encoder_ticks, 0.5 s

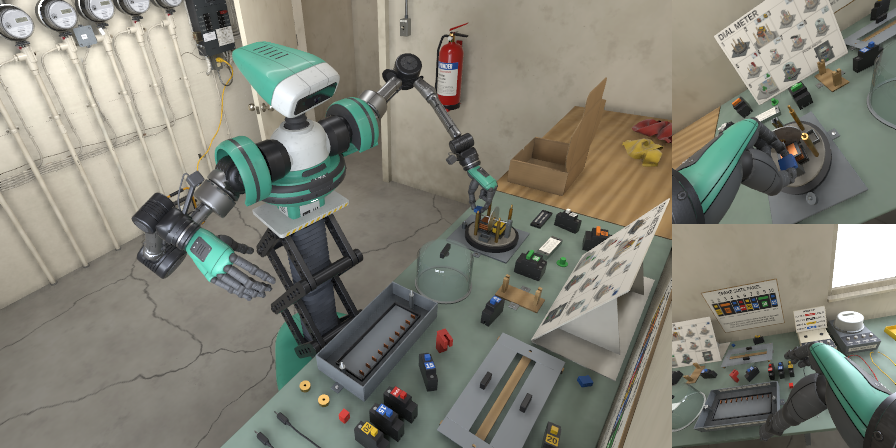R joints 12 62 36 110 -85 88 -140, 421 -376 372, 12 70 -71, 98 -18 -1, 96, tips 15 -12 123, 21 106 124, 4 106 125, -13 107 122, -28 104 102. L joints 30 117 -56 122 80 -18 41, 377 443 109, 3 -17 -99, -98 -20 0, 8, tips 15 -30 124, 16 -59 125, 6 -45 63, -10 -43 56, -22 -41 51. Torso joints 304. Base. Camera 1066 -623 912, -68 47 -57, 62 78 -9
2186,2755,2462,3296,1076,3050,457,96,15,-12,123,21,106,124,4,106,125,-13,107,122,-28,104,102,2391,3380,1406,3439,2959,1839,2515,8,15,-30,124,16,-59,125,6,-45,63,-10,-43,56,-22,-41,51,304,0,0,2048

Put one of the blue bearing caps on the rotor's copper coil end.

2187,2756,2462,3296,1076,3050,458,96,15,-12,123,21,106,124,4,106,125,-13,107,122,-28,104,102,2396,3393,1416,3443,3003,1830,2482,0,17,-45,120,18,-46,121,6,-45,63,-11,-42,56,-21,-41,51,304,0,0,2048
